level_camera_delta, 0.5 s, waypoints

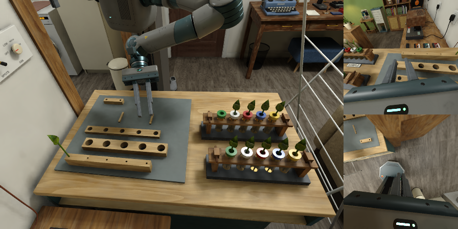R -533 226 945, 0 100 1, -90 -1 43, 4. L -116 459 470, 12 53 -84, -99 2 -13, 28. Base. Camera 1485, -4 71 70, 100 5 0

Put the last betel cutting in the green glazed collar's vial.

R500500500500500500503 L293490451507549502500 B500500500
